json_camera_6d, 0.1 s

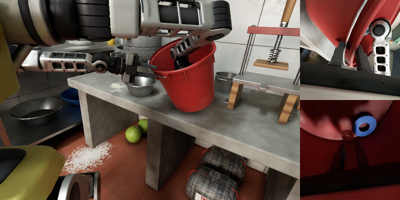R 181 -10 794, 27 93 25, 89 -14 -43, 22. L 11 -118 710, 94 10 32, 22 -89 -39, 26. Camera 395, 3 -91 -42
{"right": {"position": [0.181, -0.010, 0.794], "rotation": [0.366, -0.338, 0.867, 0.891, -0.143, -0.431], "gripper": 0.022}, "left": {"position": [0.011, -0.118, 0.710], "rotation": [-0.245, -0.436, 0.866, 0.224, -0.894, -0.387], "gripper": 0.026}}

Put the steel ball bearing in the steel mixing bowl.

{"right": {"position": [0.180, -0.007, 0.795], "rotation": [0.367, -0.342, 0.865, 0.891, -0.137, -0.432], "gripper": 0.022}, "left": {"position": [0.012, -0.118, 0.711], "rotation": [-0.244, -0.438, 0.865, 0.219, -0.894, -0.390], "gripper": 0.023}}
